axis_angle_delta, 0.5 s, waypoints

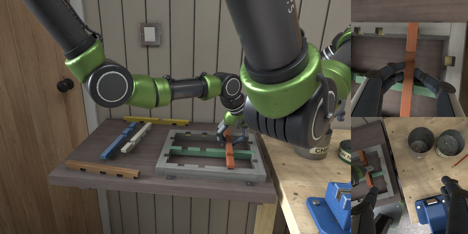R 664 -186 213, 29 14 -95, 41 -91 -1, 126, tips 0 -75 146, 12 74 147, -12 74 147. L 648 47 44, 16 33 -93, 56 -81 -18, 13, tips 0 15 144, 12 -16 145, -12 -15 145. Base. Camera -79 -365 464, 69 63 -37, 67 -74 -1

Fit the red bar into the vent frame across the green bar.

right position: 0.0 0.0 0.0
left position: 0.1 -0.2 -1.0; rotation: 0.47 -0.88 0.00 1.3; gripper: 0.0; thumb: 0.0 -1.9 -0.9; index: 0.0 1.6 -0.7; middle: 0.0 1.8 -0.9
